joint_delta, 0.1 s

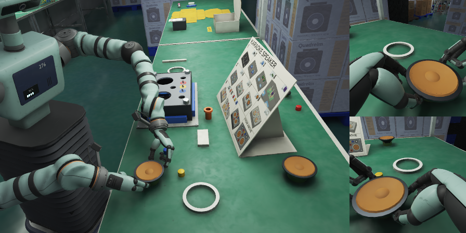R joints 43 46 -24 94 68 -53 73, 636 -180 32, 14 70 -70, 98 -19 1, 22, tips 13 15 104, 13 63 105, 5 37 62. L joints 96 27 -97 62 102 -12 61, 652 -99 31, -13 -69 -71, -98 19 0, 22, tips 12 -15 104, 13 -64 105, 5 -36 62. Torso joints 171. Base. Camera 993 -630 612, -37 75 -54, 92 39 -9

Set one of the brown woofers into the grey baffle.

R508512505517510480520499t500500500i500500500m500500501 L524513489520494496530499t501500501i500501500m500500501 B500500500
